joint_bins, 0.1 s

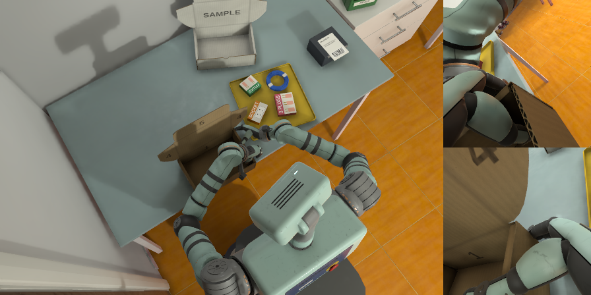R joints 22 35 -23 107 74 -45 85, 500 -79 829, 0 97 -23, 93 -9 -37, 81, tips 34 -13 100, 18 89 104, 3 90 106. L joints 54 13 -47 97 81 -90 9, 405 -107 805, 0 0 -100, -4 100 0, 29, tips 13 -18 105, 18 -60 105, 3 -60 105. Torso joints 194. Base. Camera 46 227 2256, 30 -17 -94, -55 -84 -2

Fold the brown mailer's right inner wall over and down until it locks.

128 128 128 128 128 128 128 239 127 128 128 128 128 128 128 128 128 128 128 128 128 128 128 128 91 128 128 128 128 128 128 128 128 128 128 128 128 128
